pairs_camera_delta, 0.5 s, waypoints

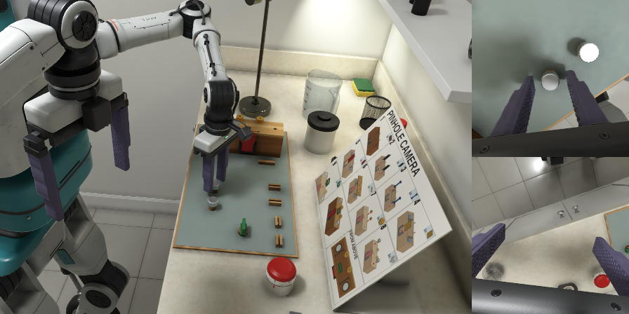R -222 42 674, -8 79 61, 50 -49 71, 128. L -55 64 1146, -8 79 60, -55 47 -69, 46. Base. Camera 789, 8 -79 -60

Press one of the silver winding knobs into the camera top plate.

R: position x=+0 y=+0 z=+0 | L: position x=+0 y=+0 z=+0 rotation rx=-0.1 ry=+0.0 rz=-0.1 grip=-46 | base forward=+0 left=+0 turn_left=+0.0
